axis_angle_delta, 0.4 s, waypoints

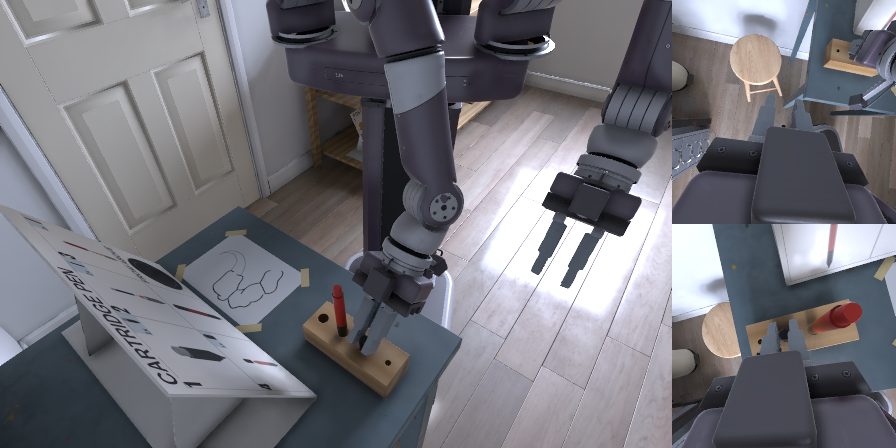R 520 40 62, 54 -29 -79, -47 -88 0, 16. L 417 273 162, 58 -26 -78, -40 -92 1, 26. Base. Camera 831 119 584, -70 -25 -67, -29 96 -5

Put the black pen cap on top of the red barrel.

right position: 0.0 0.0 7.8; rotation: 0.01 -0.98 0.19 0.2; gripper: 0.9
left position: 0.0 0.0 0.0
base: 0.0 0.0 0.0
